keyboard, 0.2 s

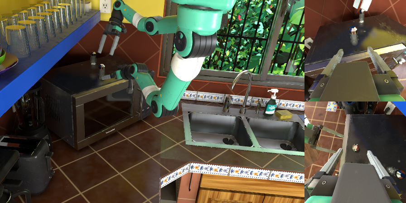R -200 457 1404, -23 84 -49, -76 16 63, 80. L -155 548 1303, -56 44 70, 78 0 62, 80. Base. Camera 908, 4 46 89, 100 -9 0

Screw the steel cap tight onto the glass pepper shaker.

esc
